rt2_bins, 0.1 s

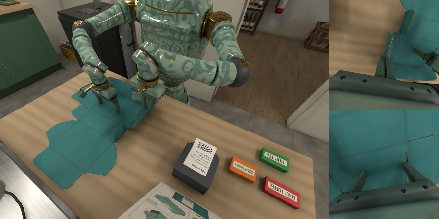R 535 -72 15, 0 0 -100, 1 -100 0, 99. L 515 148 124, -1 -12 -99, 1 -99 12, 2. Base. Camera 830 408 550, -58 -33 -74, -52 86 2

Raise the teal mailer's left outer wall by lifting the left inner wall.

0 128 128 128 128 128 128 23 128 118 131 139 128 128 255 128 128 128
